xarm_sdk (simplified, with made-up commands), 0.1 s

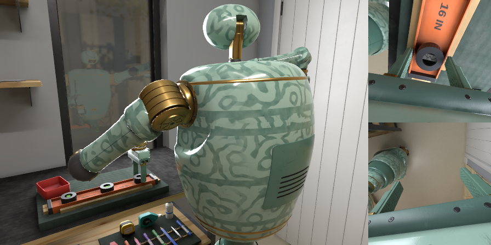R 176 -575 350, 0 0 -100, 0 -100 0, 110. L 408 156 72, 1 0 -100, 100 1 1, 63. Base. Camera -458 536 500, 80 -56 -21, -57 -82 0
right.set_servo_cartesian([175.7, -575.0, 349.6, 179.9, 0.0, 0.0])
right.set_gripper_position(850)
left.set_servo_cartesian([408.3, 156.4, 71.8, 179.6, 0.0, 90.8])
left.set_gripper_position(489)
base.move(0.0, 0.0, 0.0)

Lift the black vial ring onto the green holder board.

left.set_servo_cartesian([407.7, 156.6, 71.4, 179.6, 0.0, 91.3])
left.set_gripper_position(288)
